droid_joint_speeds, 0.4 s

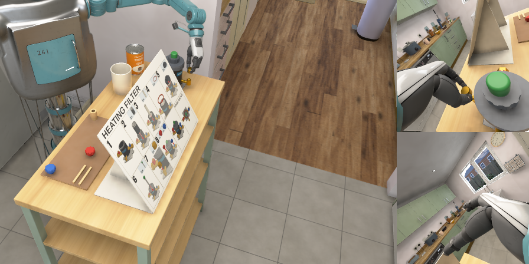R joints 48 70 19 117 -104 67 -82, 415 -378 525, 66 75 -6, 75 -65 14, 96, tips 15 -12 123, 21 106 124, 4 106 125. L joints 74 89 -69 93 106 -57 -6, 441 476 119, -4 -22 -97, -99 17 1, 10, tips 15 -28 124, 16 -62 125, 7 -45 63. Torso joints 454. Base. Camera 1568 -367 1126, -55 45 -70, 57 82 8

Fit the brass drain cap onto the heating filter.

[0.00, 0.00, 0.00, 0.00, 0.00, 0.00, 0.00, 0.00, 0.000, 0.000, 0.000, 0.000, 0.000, 0.000, 0.000, 0.000, 0.000, -0.11, 0.01, -0.07, 0.01, 0.02, 0.18, -0.03, 1.00, 0.000, 0.000, 0.000, 0.000, 0.000, 0.000, 0.000, 0.000, 0.000, 0.000, 0.000, 0.000, 0.000]
